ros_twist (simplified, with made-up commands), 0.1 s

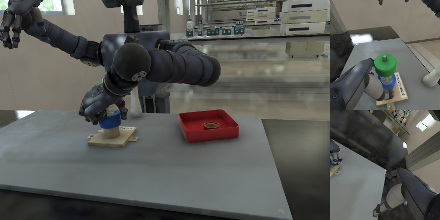R 519 -72 261, 0 0 -100, 100 0 0, 96, tips 15 -12 123, 21 106 124, 4 106 125, -13 107 122, -28 104 102. L 563 203 68, -50 -16 -85, -31 95 0, 63, tips 15 -8 125, 24 -86 125, 6 -85 125, -10 -40 63, -22 -39 56. Camera 1058 588 301, -86 -38 -35, -39 92 -6

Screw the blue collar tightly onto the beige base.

right_twist: {linear: {x: 0.000, y: 0.000, z: 0.000}, angular: {x: 0.00, y: 0.00, z: 0.00}}
right_gripper: {position: 0.096}
right_thumb: {thumb_x: 0.000, thumb_y: 0.000, thumb_z: 0.000}
right_index: {index_x: 0.000, index_y: 0.000, index_z: 0.000}
right_middle: {middle_x: 0.000, middle_y: 0.000, middle_z: 0.000}
right_ring: {ring_x: 0.000, ring_y: 0.000, ring_z: 0.000}
right_little: {little_x: 0.000, little_y: 0.000, little_z: 0.000}
left_twist: {linear: {x: 0.000, y: 0.001, z: 0.000}, angular: {x: 0.00, y: 0.00, z: 0.92}}
left_gripper: {position: 0.063}
left_thumb: {thumb_x: 0.000, thumb_y: 0.000, thumb_z: 0.000}
left_index: {index_x: 0.000, index_y: 0.000, index_z: 0.000}
left_middle: {middle_x: 0.000, middle_y: 0.000, middle_z: 0.000}
left_ring: {ring_x: 0.002, ring_y: 0.001, ring_z: 0.012}
left_little: {little_x: 0.001, little_y: -0.001, little_z: 0.010}
